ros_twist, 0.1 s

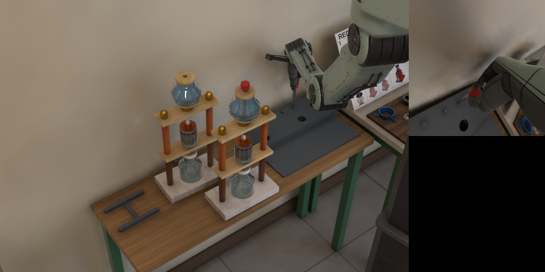R 597 -449 154, 1 0 -100, 39 -92 0, 10, tips 20 37 149, 21 77 150, 8 54 76, -13 51 67. Base. Camera -410 994 1509, 53 -51 -68, -71 -71 -2

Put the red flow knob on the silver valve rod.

twist: {linear: {x: 0.000, y: 0.000, z: 0.000}, angular: {x: 0.00, y: 0.00, z: 0.00}}
gripper: {position: 0.013}
thumb: {thumb_x: 0.000, thumb_y: 0.000, thumb_z: 0.000}
index: {index_x: -0.001, index_y: 0.016, index_z: 0.002}
middle: {middle_x: 0.000, middle_y: 0.000, middle_z: 0.000}
ring: {ring_x: 0.000, ring_y: 0.000, ring_z: 0.000}
cmd_vel: {linear: {x: 0.000, y: 0.000}, angular: {z: 0.00}}
